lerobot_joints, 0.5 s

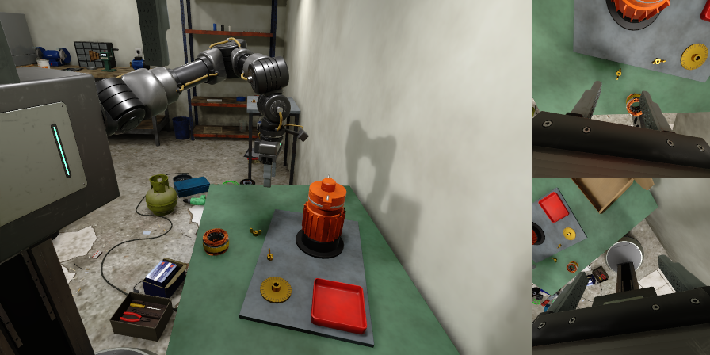R joints 166 -6 -146 82 -28 83 -173, 451 -64 1354, 0 0 -100, 0 -100 0, 110. L joints 137 71 -133 123 -84 13 149, 379 475 997, 0 0 -100, 19 -98 0, 60. Torso joints 720. Base. Camera 647 -216 1372, -33 83 -45, 92 39 4
{"right_j1.pos": 166.5, "right_j2.pos": -5.6, "right_j3.pos": -145.8, "right_j4.pos": 81.5, "right_j5.pos": -27.8, "right_j6.pos": 83.4, "right_j7.pos": -173.1, "right_grip.pos": 100, "left_j1.pos": 137.0, "left_j2.pos": 70.7, "left_j3.pos": -133.4, "left_j4.pos": 123.5, "left_j5.pos": -83.8, "left_j6.pos": 12.6, "left_j7.pos": 149.0, "left_grip.pos": 54, "t1.pos": 720.3, "forward.pos": 0.0, "left.pos": 0.0, "turn_left.pos": 0.0}

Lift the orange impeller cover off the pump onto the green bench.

{"right_j1.pos": 166.5, "right_j2.pos": -5.6, "right_j3.pos": -145.8, "right_j4.pos": 81.5, "right_j5.pos": -27.8, "right_j6.pos": 83.5, "right_j7.pos": -173.1, "right_grip.pos": 100, "left_j1.pos": 130.7, "left_j2.pos": 53.4, "left_j3.pos": -135.3, "left_j4.pos": 91.1, "left_j5.pos": -78.9, "left_j6.pos": 22.5, "left_j7.pos": 131.6, "left_grip.pos": 54, "t1.pos": 720.0, "forward.pos": 0.0, "left.pos": 0.0, "turn_left.pos": 0.0}
